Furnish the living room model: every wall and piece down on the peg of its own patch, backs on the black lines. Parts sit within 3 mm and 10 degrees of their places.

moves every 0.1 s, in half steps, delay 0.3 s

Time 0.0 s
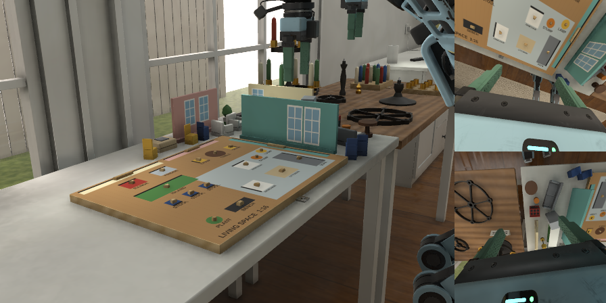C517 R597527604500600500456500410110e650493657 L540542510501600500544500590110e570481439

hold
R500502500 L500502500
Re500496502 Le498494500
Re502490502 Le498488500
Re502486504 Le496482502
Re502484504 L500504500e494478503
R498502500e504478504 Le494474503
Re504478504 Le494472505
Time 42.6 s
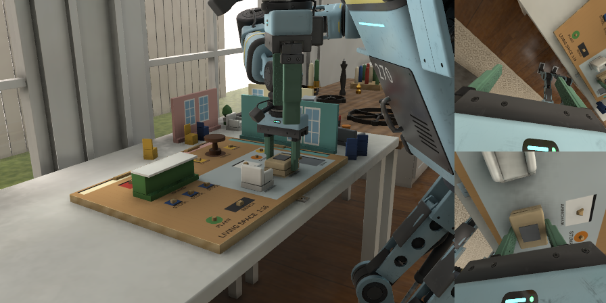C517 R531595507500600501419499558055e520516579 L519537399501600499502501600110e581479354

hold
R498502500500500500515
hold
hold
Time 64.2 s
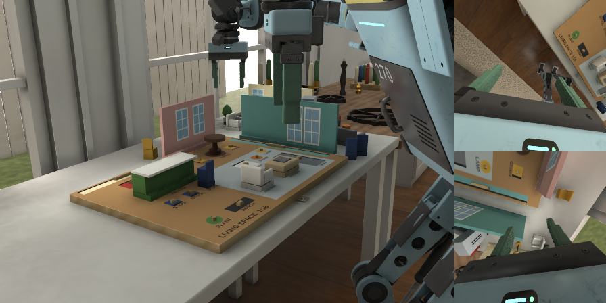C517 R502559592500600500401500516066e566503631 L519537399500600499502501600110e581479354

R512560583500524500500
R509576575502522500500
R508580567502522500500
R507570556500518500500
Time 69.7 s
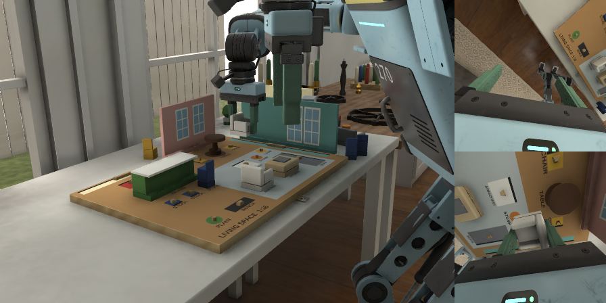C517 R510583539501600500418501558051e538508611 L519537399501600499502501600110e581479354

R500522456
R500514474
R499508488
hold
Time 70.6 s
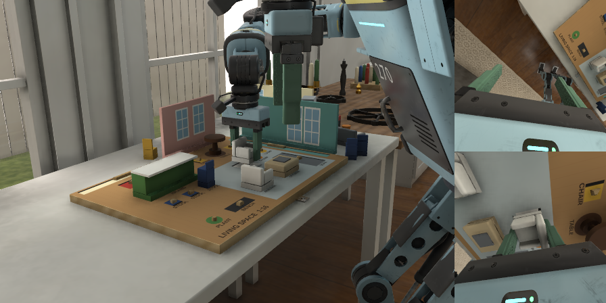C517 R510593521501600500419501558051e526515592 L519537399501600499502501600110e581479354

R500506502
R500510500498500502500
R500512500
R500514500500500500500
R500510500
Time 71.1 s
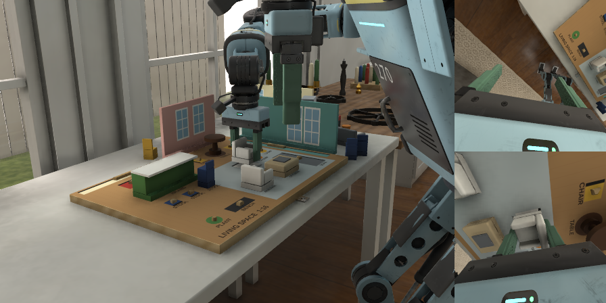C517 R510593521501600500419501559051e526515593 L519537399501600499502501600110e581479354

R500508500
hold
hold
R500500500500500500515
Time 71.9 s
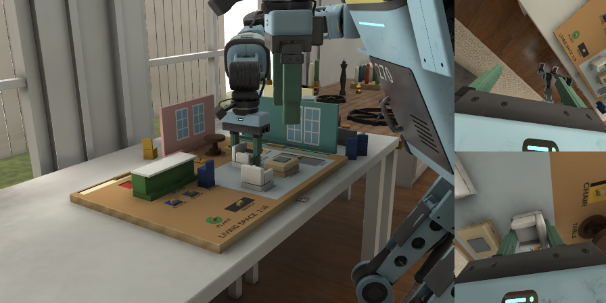C517 R510596521500600500419500559054e526517592 L519537399501600499502501600110e581479354

hold
R500484502
R500464502
R498436504e503458510
R501416508
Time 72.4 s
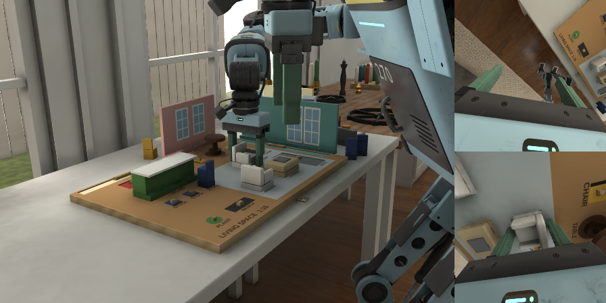C517 R510596521500600500419500559066e526517592 L519537399501600499502501600110e581479354

R500408520
R498412538
R495440569
R493470593
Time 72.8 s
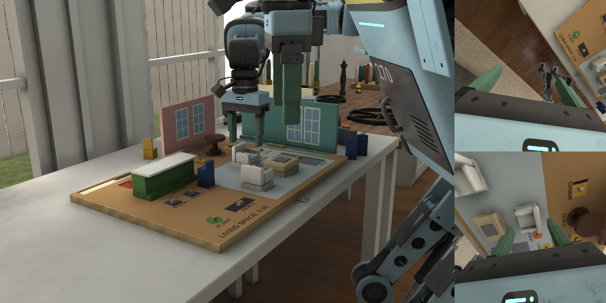C517 R510581522500600500419500559066e527510595 L519537399501600499502501600110e581479354

R492484605e563490574
R492488607500500500486
R492488607
R492490607502500500500
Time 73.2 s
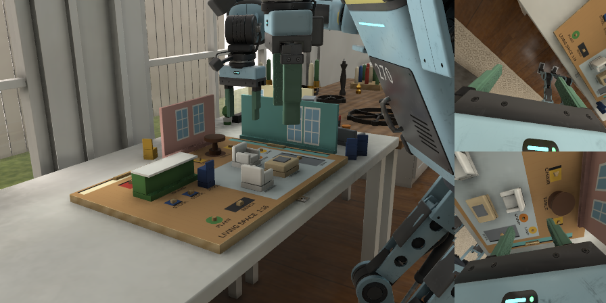C517 R509570538500600500419501559066e535504607 L519537399501600499502501600110e581479354

R490488607
R490488607
R492488607
R492488605e561500532
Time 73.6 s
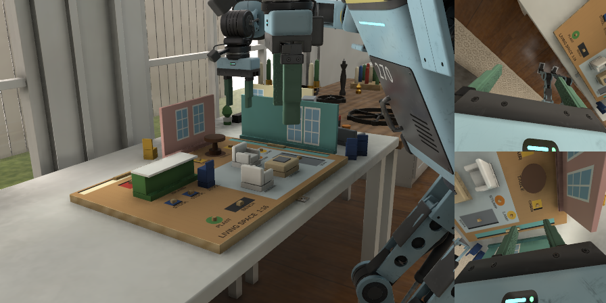C517 R507567562500600500419500559052e550504622 L519537399501600499502501600110e581479354

R492488605
R490488605
R492492607
R492496607
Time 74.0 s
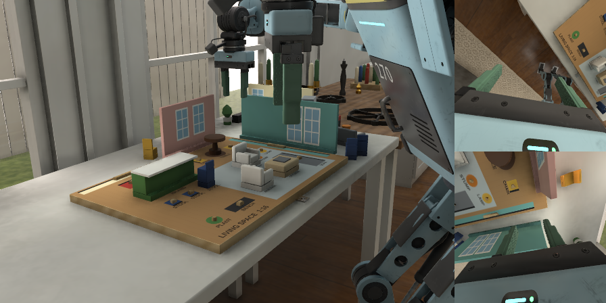C517 R505564585500600500419500559052e565505630 L519537399500600499502501600110e581479354

R492508605
R492520603
R492534601
R491546597
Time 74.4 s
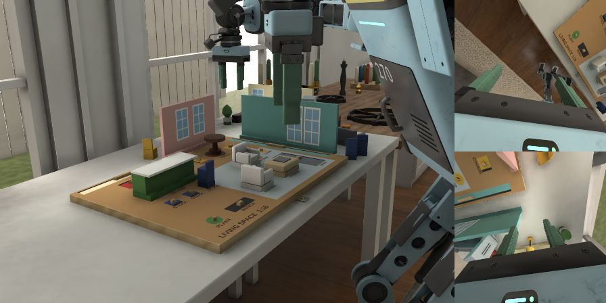C517 R503563608500600500419501559052e574507634 L519537399500600499502501600110e581479354

R491550595
R491548591
R494542579e486504497
R494536563e483500496
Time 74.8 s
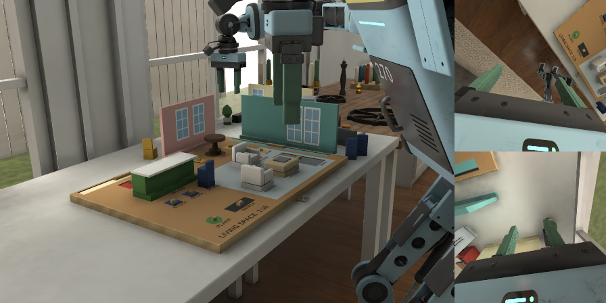C517 R502571629501600500419501559052e578509635 L519537399500600499502501600110e581479354

R494522541
R496514524
R499506512
hold
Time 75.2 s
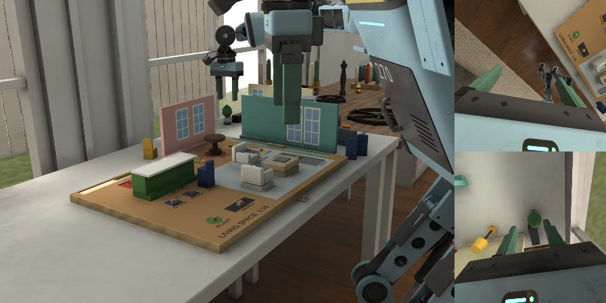C517 R500580645501600500419501559052e575510635 L519537399500600499502501600110e581479354

R500500500
hold
R500502500
R500508498
R500518498
R500530498
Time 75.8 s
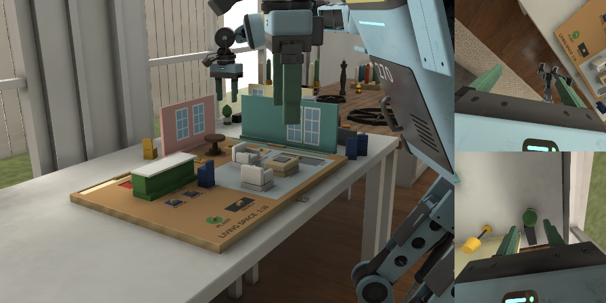C517 R500581648501600500419500559052e574511634 L519537399501600499502501600110e581479354

R500540498
R500544500
R500542500
R500538500
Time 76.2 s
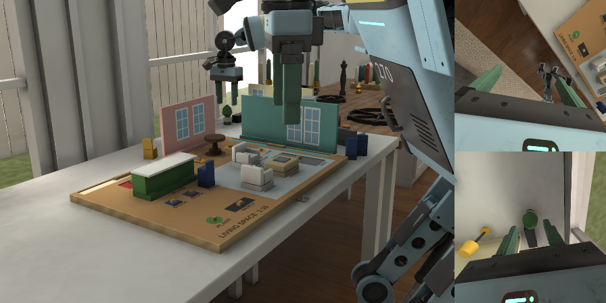C517 R500585647501600500419500559052e573512634 L519537399501600499502501600110e581479354

R500532500
R500520500
R500512498
hold
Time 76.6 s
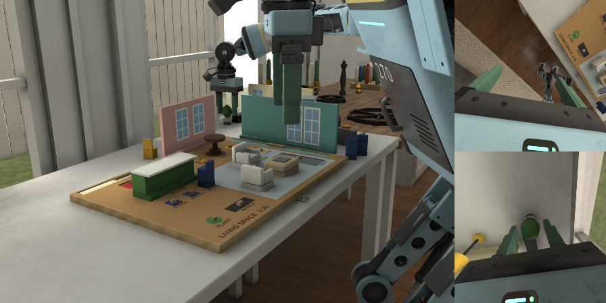C517 R500594647501600500419500559052e571514633 L519537399501600499502501600110e581479354

R500502500
R500500500500500500479
R500500500
hold
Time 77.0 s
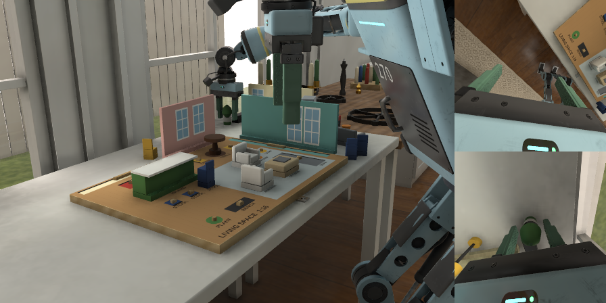C517 R500597647501600500419500559052e571515633 L519537399501600499502501600110e581479354

hold
R500500500500500500491
hold
hold
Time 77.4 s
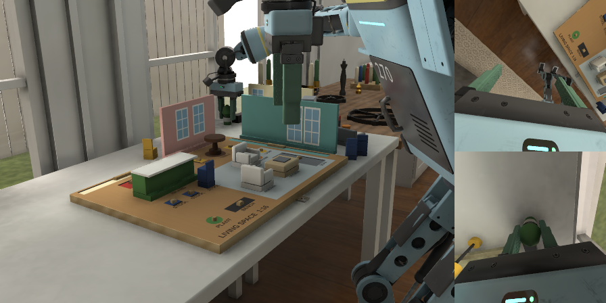C517 R500597647501600500419500559036e571515633 L519537399501600499502501600110e581479354

R500482500
R500460500
R500432500
R500410500
R500398500
R502400500
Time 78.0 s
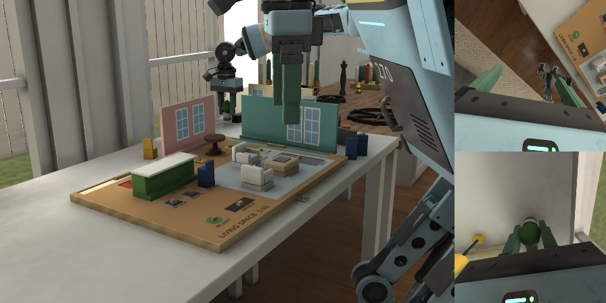C517 R500591647501600501419500559036e572514634 L519537399501600499502501600110e581479354

R502406502
R500416502e500476502
R500438500
R500462500
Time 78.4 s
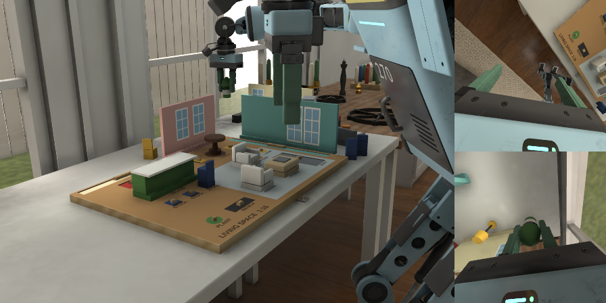C517 R500570647500600500419500559036e576510635 L519537399501600499502501600110e581479354

R500484500
hold
hold
hold
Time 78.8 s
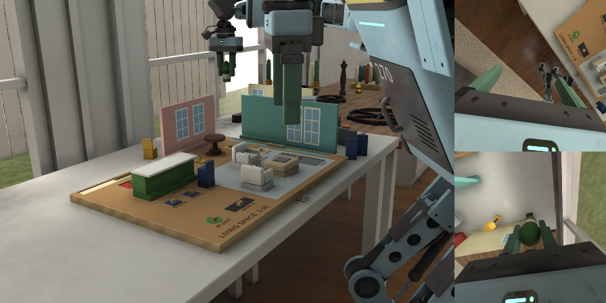C517 R500558647501600500419500559036e576506635 L519537399501600499502501600110e581479354

B499502498
B499505496
B499509493
B499514490
R500498498502500500500 B499518487
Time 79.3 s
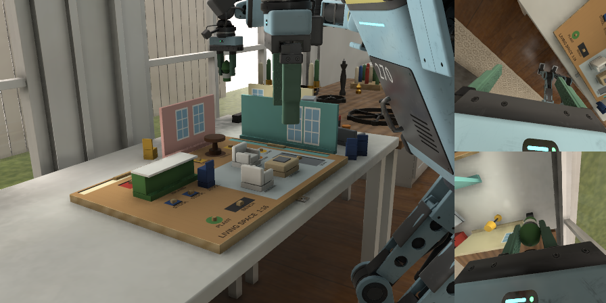C517 R501558647501600500420500560036e576506635 L519537399501600499502501600110e581479354

R500498498 B499521485
B498524483
B498527480
B498530478
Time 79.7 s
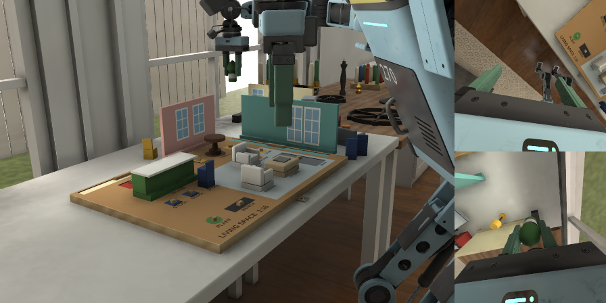C517 R506558644501600501422500562036e581506630 L516537396500600499505501600110e577479349

B498532476
B497534475
B497536474
B497537473
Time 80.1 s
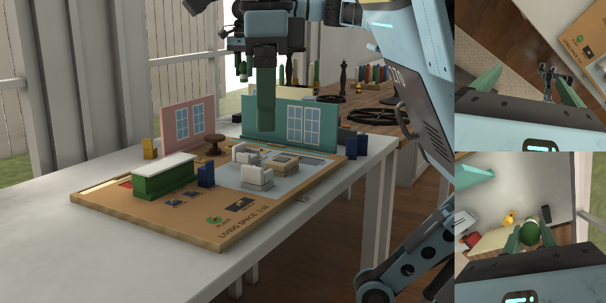C517 R517558639501600501426500567036e589506621 L511537390500600499511501599110e570479341

B498538472
B498539471
B498539471
B497539472
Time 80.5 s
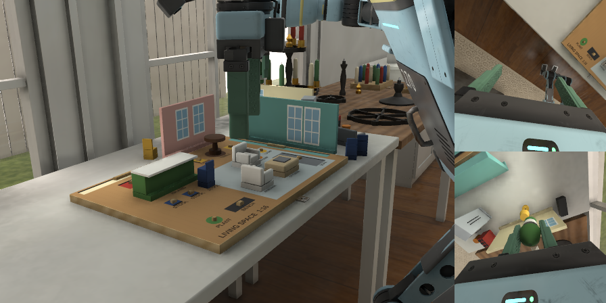C517 R529558630501600501431500573036e600506607 L504537383500600499519501598110e559479329

B497538472
B497537473
B498535474
B498533476
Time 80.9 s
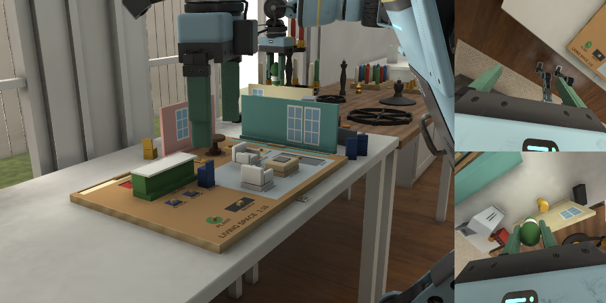C517 R542558620501600501438500578036e611506591 L496537376500600499527501596110e546479318

B498531477
B498528479
B498525481
B498522483
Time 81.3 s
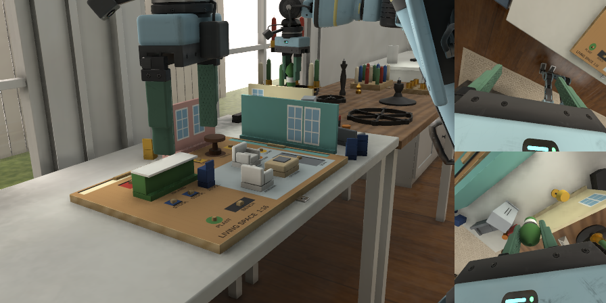C517 R553558611501600501444500583036e619506576 L488537371500600499535501594110e533479308

B498519486
B499515489
B499512492
B499508494
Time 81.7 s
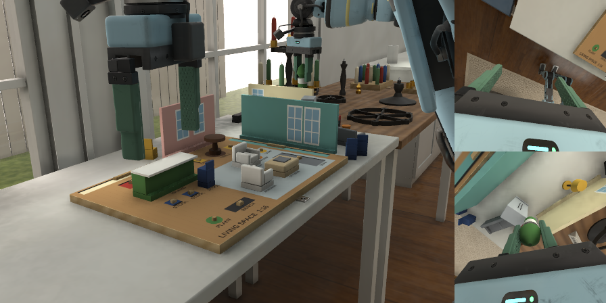C517 R560558603501600501448500586036e625506564 L482537367500600499540501592110e523479302

hold
hold
hold
hold
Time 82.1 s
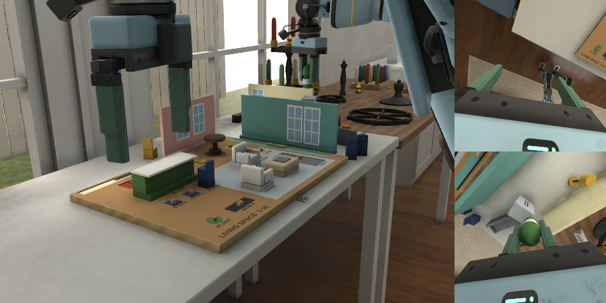C517 R563558600501600501450500587036e627506558 L479537366500600499542501591110e518479300

hold
R492498483
R485496465500498500500
R474498442500494500500
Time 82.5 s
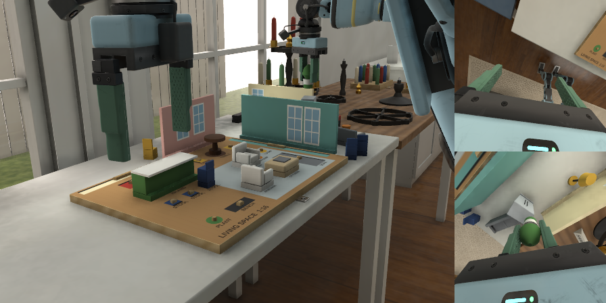C517 R563558600501600501450500587036e627506558 L479537366500600499542501591110e518479300

R464498423500494500500
R459500409500494500500
R457502404498492500500
R454504402498492500500
